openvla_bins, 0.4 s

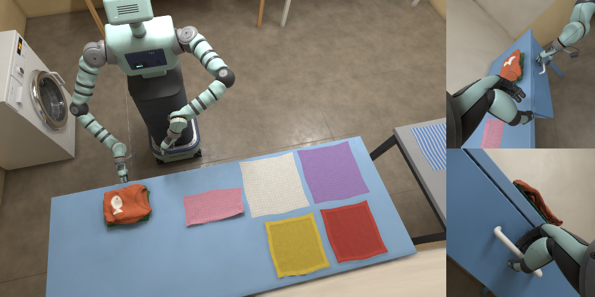R -537 195 1494, 13 88 46, 17 43 -88, 26, tips 13 20 104, 18 58 105, 3 59 105. L -272 8 1349, 3 45 89, 68 -66 31, 29, tips 13 -19 104, 18 -61 105, 4 -61 105. Base. Camera 2147, 0 -43 -90

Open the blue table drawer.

127 129 128 128 128 128 64 128 132 128 128 124 128 128 124 128 128 128 128 128 128 128 93 128 128 128 128 128 128 128 128 128 128 128 128
